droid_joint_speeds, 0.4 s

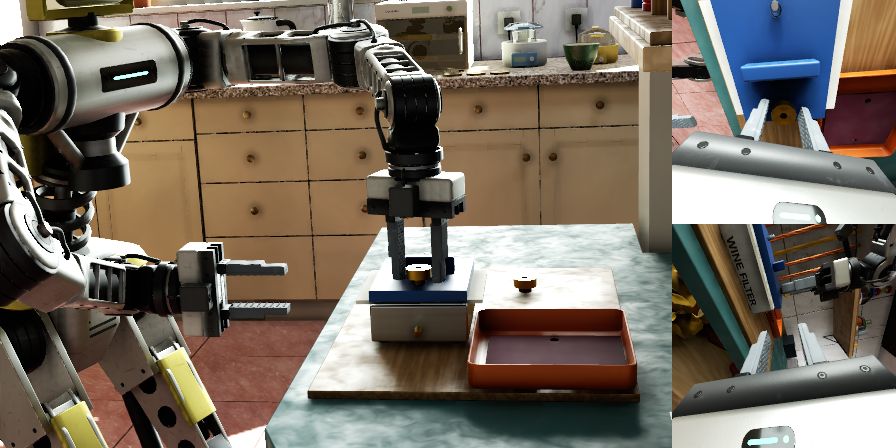R joints 57 39 -125 127 -57 -91 20, 373 -78 83, 95 30 0, 0 1 100, 40. L joints 91 4 -99 60 -85 83 -34, 528 2 98, 0 0 -100, 100 2 0, 42. Torso joints 388. Base. Camera 1087 -1208 469, -47 85 -22, 88 47 -6

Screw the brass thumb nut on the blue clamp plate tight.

[0.00, 0.00, 0.00, 0.00, 0.00, 0.00, 0.00, 0.64, 0.02, -0.02, -0.04, -0.01, 0.02, -0.01, 2.08, 0.62, 0.000, 0.000, 0.000, 0.000]
